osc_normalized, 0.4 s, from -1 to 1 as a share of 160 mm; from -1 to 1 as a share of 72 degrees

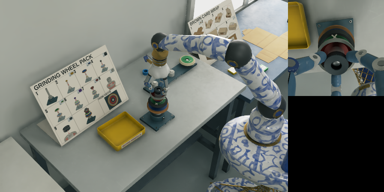R 536 24 1041, 0 0 -100, -87 -49 0, 38, tips 0 -27 147, 24 14 147, -23 14 147. Base. Camera 155 1184 2140, 26 -68 -68, -93 -36 0

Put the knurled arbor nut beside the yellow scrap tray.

[0.002, -0.004, 0.000, 0.002, -0.001, -0.213, 0.72, 0.000, 0.071, -0.028, -0.084, -0.045, -0.038, 0.089, -0.051, -0.044, 0.000, 0.000, 0.000]
